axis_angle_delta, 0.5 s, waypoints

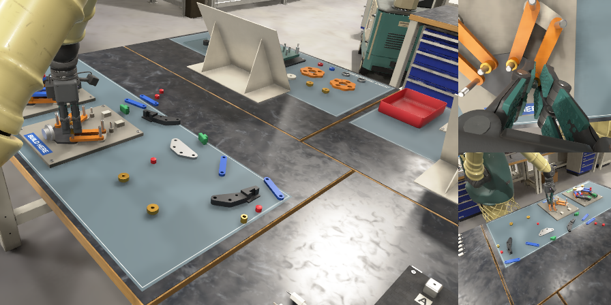R 646 -26 65, 0 1 -100, -80 -59 -1, 10. Base. Camera -188 -677 648, 82 19 -54, 28 -95 9

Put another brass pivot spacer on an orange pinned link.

position: -0.1 0.1 -1.3; gripper: 0.0
base: 0.0 0.0 0.0
